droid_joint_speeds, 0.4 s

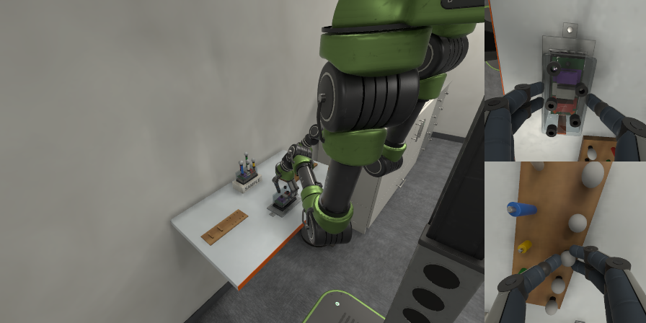R joints 19 3 92 27 -64 136, 531 -328 887, 1 0 -100, -94 -35 -1, 10, tips 0 -13 144, 12 14 146, -12 15 146. L joints -43 4 97 -27 -71 -135, 449 -58 922, -1 0 -100, 100 0 -1, 53, tips 0 35 145, 12 -35 147, -12 -35 146. Torso joints 748. Base. Camera -68 627 1611, 65 -56 -51, -69 -72 -9

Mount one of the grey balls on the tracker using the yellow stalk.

[0.00, 0.00, 0.01, 0.00, 0.00, 0.00, 1.00, 0.000, 0.000, 0.000, 0.000, 0.000, 0.000, 0.000, 0.000, 0.000, 0.04, 0.14, -0.18, 0.09, -0.11, -0.09, 0.70, 0.000, 0.000, 0.000, 0.000, 0.000, 0.000, 0.000, 0.000, 0.000, 0.000, 0.000, 0.000, 0.000]
